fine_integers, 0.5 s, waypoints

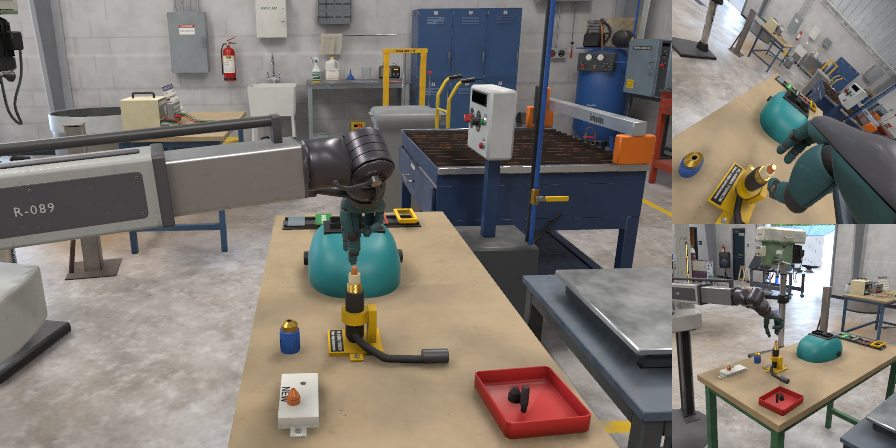R 573 423 194, -3 8 -100, -19 98 8, 32, tips 15 26 122, 24 76 123, 6 70 123, -9 31 75, -18 31 67. Camera 731 -547 553, -18 94 -30, 98 19 -1
57328,42337,19430,3020,-31057,-1262,3219,1506,2577,12214,2424,7551,12313,647,7041,12301,-864,3078,7525,-1782,3146,6735

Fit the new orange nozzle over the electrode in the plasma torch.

52769,25033,13196,2885,-31423,-1110,3296,1506,2377,12214,2350,7071,12306,643,7144,12344,-864,3141,7694,-1761,3199,7010
